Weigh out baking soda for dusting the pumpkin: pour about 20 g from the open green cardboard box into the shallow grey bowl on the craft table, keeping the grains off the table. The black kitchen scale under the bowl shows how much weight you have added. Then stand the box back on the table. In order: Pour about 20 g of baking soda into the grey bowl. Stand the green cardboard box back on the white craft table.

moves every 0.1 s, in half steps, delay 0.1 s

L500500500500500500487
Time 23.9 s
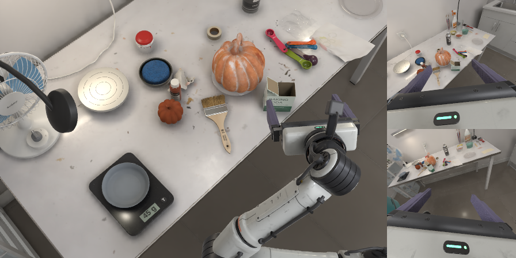C563 R751739347435551556576540551128e775751254 L554702364502557582600491503128e509720285

L499512508
L494530519496502501500
L492552531494504503500
L493568541492504503500
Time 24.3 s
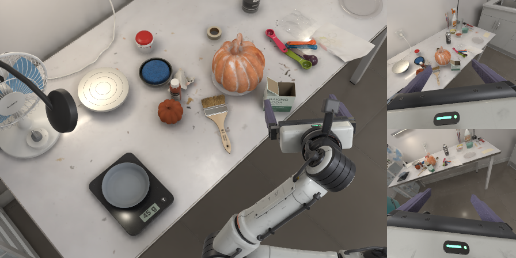C563 R751739347435551556576540551128e775751254 L553707367503559581600492502122e510723286

L498578549492504503500
L499586555492506503500
L502590556490506503500
L505590556490506503500
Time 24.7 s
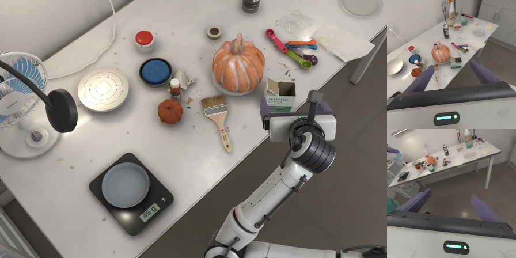C563 R751739347435551556576540551128e775751254 L553725378505564577600494498115e512736291

L509588553491506505500
L511590555491504505500
L514588557492504503500e511520521
L516588556492506503500e520538532
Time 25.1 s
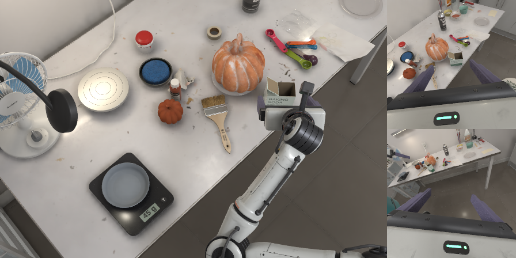C563 R751739347435551556576540551128e775751254 L555745390506570571600497495115e513739292

L517588554492506503500e525540535
L517588554492506503500e529540536
L517580552492506503500e529536536
L516572546492504503500e529534534
